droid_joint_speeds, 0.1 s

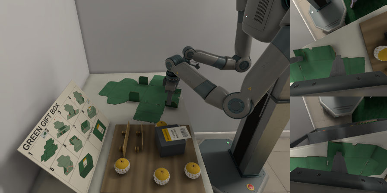R joints -10 -7 -2 118 -3 -90 16, 434 -168 24, 30 8 -95, 28 95 17, 0. L joints 25 14 -47 101 31 -101 35, 496 42 64, 3 -13 -99, 28 95 -11, 0. Torso joints 927. Base. Camera 634 897 689, 0 -83 -56, -100 1 -1

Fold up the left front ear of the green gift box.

[0.00, 0.00, 0.00, 0.00, 0.00, 0.00, 0.00, 1.00, -0.04, -0.27, -0.18, -0.25, -0.15, 0.12, 0.05, 1.00, 0.000, -0.001, -0.004, -0.01]
